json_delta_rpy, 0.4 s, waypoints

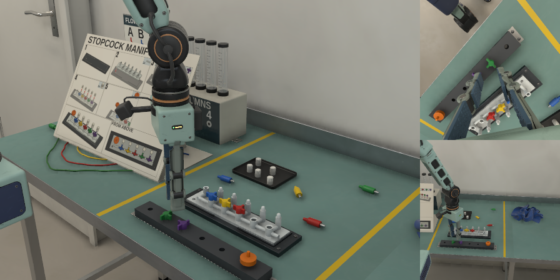R 344 -164 75, 0 0 -100, 53 85 0, 32. Base. Camera -179 -740 520, 67 62 -40, 68 -73 -1

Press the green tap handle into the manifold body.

{"arm": {"position": {"x": -13.9, "y": 14.8, "z": -2.6}, "rotation": {"roll": 0.2, "pitch": 0.2, "yaw": -13.4}}}
